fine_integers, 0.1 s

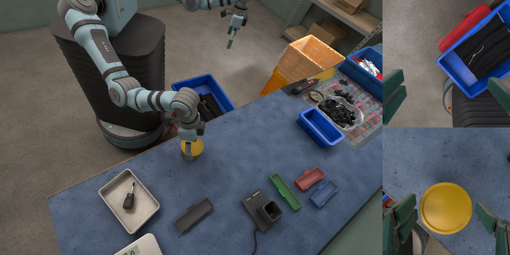R 504 -432 99, 22 0 -98, 0 -100 0, 92. L 552 212 130, 0 0 -100, 0 -100 0, 120. Camera 494 -743 704, -2 53 -85, 96 23 13
50376,-43161,9867,-31197,-47,-3510,9201,55203,21174,12987,-31415,-2,12,12000

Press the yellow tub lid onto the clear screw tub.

50384,-43171,9858,-31183,-38,-3449,10248,55215,21155,12997,-31415,-1,9,12000
